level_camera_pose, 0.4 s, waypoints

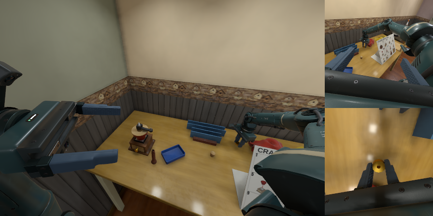R 490 576 471, -1 100 1, -4 -1 100, 27. L -94 146 154, 94 22 27, 27 2 -96, 110. Base. Camera 614, 0 54 84, 100 0 0
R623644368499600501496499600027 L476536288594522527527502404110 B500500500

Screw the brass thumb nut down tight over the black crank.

R594624376499600501460499592016
